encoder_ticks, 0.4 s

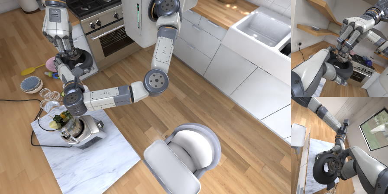R joints 105 32 -82 112 -96 69 -153, 413 23 1441, 12 -6 -99, 57 82 1, 28, tips 16 24 124, 25 69 125, 6 67 125, -10 43 56, -22 42 51. L joints 63 38 -65 70 -32 80 156, 403 42 1378, -74 -54 -40, -49 84 -23, 96, tips 11 0 125, 21 -129 107, 2 -129 114, -17 -121 112, -31 -125 83. Torso joints 921. Camera 478 535 1825, -34 -38 -86, -77 64 1
3238,2410,1118,3323,957,2835,309,28,16,24,124,25,69,125,6,67,125,-10,43,56,-22,42,51,2768,2483,1304,2844,1680,2960,3822,96,11,0,125,21,-129,107,2,-129,114,-17,-121,112,-31,-125,83,921

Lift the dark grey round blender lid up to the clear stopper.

3206,2420,1098,3350,911,2807,329,13,20,56,112,22,49,119,6,53,120,-10,43,56,-21,41,51,2768,2484,1304,2845,1681,2960,3822,96,9,-19,127,21,-130,108,4,-119,119,-15,-104,118,-31,-125,83,921
